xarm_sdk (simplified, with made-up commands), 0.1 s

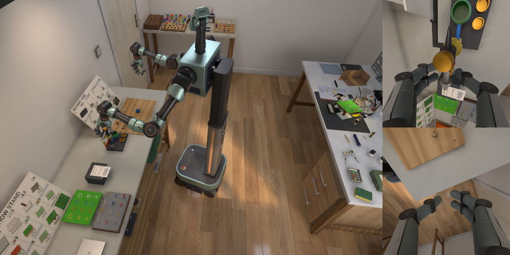R 649 -149 211, 0 0 -100, 100 -10 0, 17, tips 0 -18 146, 12 16 147, -12 16 147. L 525 527 198, 20 19 -96, -92 -29 -25, 31, tips 0 25 146, 12 -23 147, -12 -23 146. Base. Camera -392 1206 1384, 26 -61 -75, -92 -39 0
right.set_servo_cartesian([649.4, -149.2, 210.7, 179.7, 0.1, 84.3])
right.set_gripper_position(113)
right.move_thumb(0.0, -17.8, 145.7)
right.move_index(11.5, 16.1, 146.8)
right.move_middle(-11.5, 16.1, 146.8)
left.set_servo_cartesian([525.1, 526.8, 197.6, -165.2, 6.8, -70.7])
left.set_gripper_position(207)
left.move_thumb(0.0, 24.9, 145.6)
left.move_index(11.5, -23.4, 146.6)
left.move_middle(-11.5, -22.6, 146.1)
base.move(0.0, 0.0, 0.0)

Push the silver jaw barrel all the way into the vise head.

right.set_servo_cartesian([649.2, -149.0, 210.8, 179.7, 0.1, 84.3])
right.set_gripper_position(118)
right.move_thumb(0.0, -17.9, 145.7)
right.move_index(11.5, 16.8, 147.2)
right.move_middle(-11.5, 16.8, 147.2)
left.set_servo_cartesian([522.7, 534.3, 197.0, -165.2, 6.8, -70.7])
left.move_thumb(0.0, 25.4, 145.4)
left.move_index(11.5, -23.2, 146.5)
left.move_middle(-11.5, -22.1, 145.8)
